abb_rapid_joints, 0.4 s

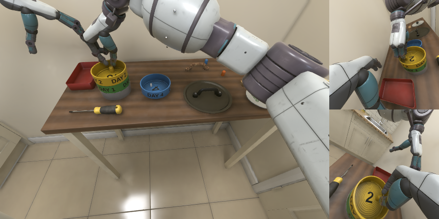R joints 119 -2 -71 84 83 -70 -14, 652 369 125, 12 2 -99, -9 100 1, 0, tips 22 43 153, 24 73 155, 8 54 92. L joints 11 91 40 101 108 -72 -24, 638 553 172, 0 0 -100, -81 58 0, 119, tips 21 30 142, 30 -146 143, 6 -146 144. Torso joints 291. Base. Camera 249 21 397, 62 18 -76, 28 -96 0
T_ROB_R: MoveAbsJ [119.2,-1.8,-71.2,84.0,82.8,-70.2,-14.0], vmax, fine, tool0;
T_ROB_R: g_MoveTo 0.2;
T_ROB_R: Set_thumb [21.7,42.8,152.9];
T_ROB_R: Set_index [24.0,72.7,155.1];
T_ROB_R: Set_middle [8.1,54.1,92.5];
T_ROB_L: MoveAbsJ [11.4,90.6,40.3,101.0,108.3,-71.5,-24.0], vmax, fine, tool0;
T_ROB_L: g_MoveTo 119.0;
T_ROB_L: Set_thumb [21.5,30.3,142.1];
T_ROB_L: Set_index [29.7,-146.0,143.2];
T_ROB_L: Set_middle [5.7,-146.2,144.1];
Set_torso [291.3];
Set_base [0.0,0.0,0.0];

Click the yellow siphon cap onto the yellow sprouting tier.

T_ROB_R: MoveAbsJ [122.2,-1.9,-74.7,79.3,93.3,-67.9,-15.4], vmax, fine, tool0;
T_ROB_R: g_MoveTo 0.5;
T_ROB_R: Set_thumb [21.2,47.8,152.9];
T_ROB_R: Set_index [25.3,64.7,155.2];
T_ROB_R: Set_middle [8.0,54.1,92.6];
T_ROB_L: Set_thumb [21.4,30.1,142.2];
T_ROB_L: Set_index [29.5,-146.5,142.5];
Set_base [0.0,-0.2,0.0];
